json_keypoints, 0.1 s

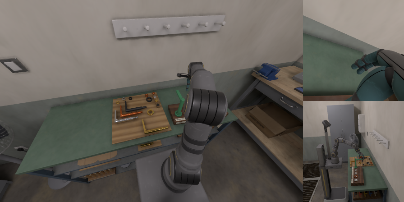R 489 -261 237, -1 -1 -100, 74 -68 0, 74, tips 13 -4 105, 18 82 106, 3 82 105. Base. Camera 16 138 688, 65 -18 -73, -26 -97 0
{"arm": {"points": [491.1, -259.3, 357.1, 454.9, -229.2, 237.2, 523.9, -292.4, 237.0], "thumb": [13.1, -3.9, 104.8], "index": [18.3, 82.1, 105.6], "middle": [3.1, 82.4, 105.2]}, "base": [0.0, 0.0, 0.000]}

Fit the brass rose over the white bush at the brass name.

{"arm": {"points": [509.4, -196.5, 350.0, 468.5, -171.9, 230.2, 547.9, -222.4, 229.7], "thumb": [13.2, -4.4, 104.6], "index": [18.3, 82.2, 105.6], "middle": [3.2, 82.5, 105.1]}, "base": [0.0, -0.1, 0.000]}
